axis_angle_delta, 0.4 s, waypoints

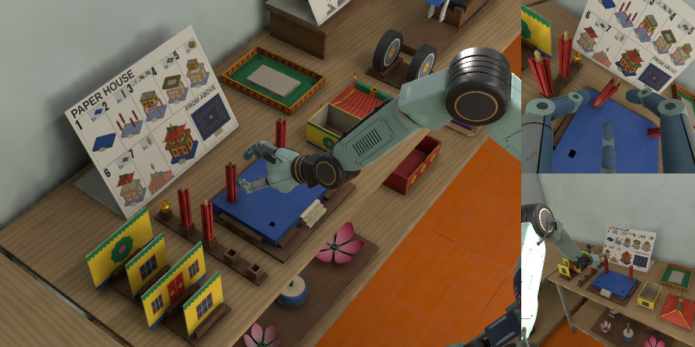R 559 -394 168, 56 -62 -55, -75 -66 -2, 56, tips 0 -36 147, 31 18 147, -31 18 147. Base. Camera 819 746 1394, -17 -67 -72, -97 24 0

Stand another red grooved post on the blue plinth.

position: 6.0 6.7 1.0; rotation: 0.23 0.60 -0.77 4.1; thumb: 0.0 0.0 0.0; index: 0.0 0.0 0.0; middle: 0.0 0.0 0.0
